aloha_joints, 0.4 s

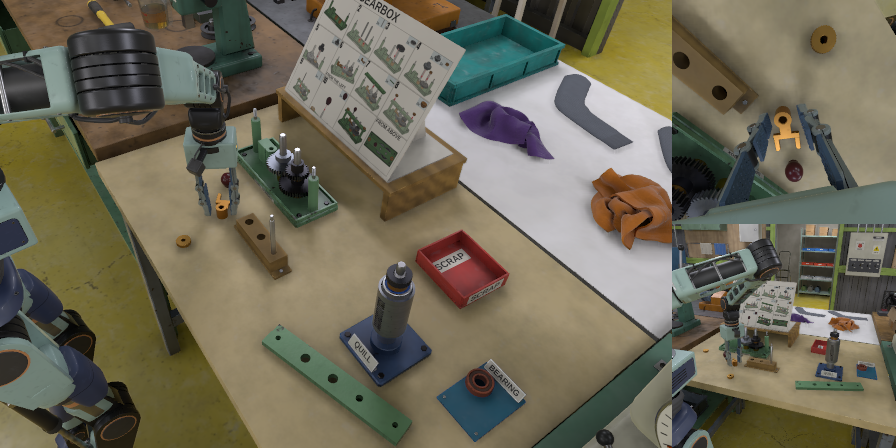R joints -122 -70 -119 118 -84 56 -2, 443 -64 32, 0 0 -100, -82 57 0, 42. Torso joints 441. Base. Camera 65 -837 826, 48 52 -71, 76 -64 5
[-2.135, -1.213, -2.076, 2.058, -1.459, 0.972, -0.037, 0.30, 0.441, 0.000, 0.000, 0.000]

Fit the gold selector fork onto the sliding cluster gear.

[-2.135, -1.216, -2.080, 2.058, -1.465, 0.969, -0.034, 0.10, 0.441, 0.000, 0.000, 0.000]
